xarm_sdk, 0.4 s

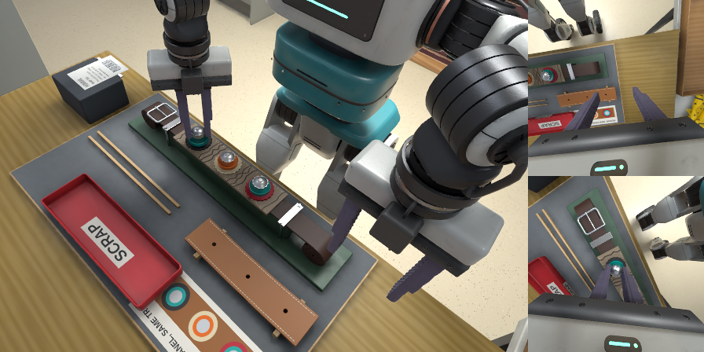R 398 -82 109, 0 0 -100, -79 61 0, 25. L 471 310 202, 0 0 -100, 3 100 0, 78. Base. Camera 703 304 602, -50 -35 -79, -65 76 7
right.set_servo_cartesian([398.2, -81.9, 108.8, 179.9, -0.1, -127.8])
right.set_gripper_position(168)
left.set_servo_cartesian([470.7, 309.9, 201.7, -179.7, 0.1, 178.1])
left.set_gripper_position(518)
base.move(0.0, 0.0, 0.0)

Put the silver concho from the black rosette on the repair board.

right.set_servo_cartesian([398.6, -82.2, 117.9, 179.9, -0.1, -129.9])
right.set_gripper_position(126)
left.set_servo_cartesian([470.9, 309.5, 201.7, -179.7, 0.1, 178.1])
base.move(-0.1, -0.1, 0.0)
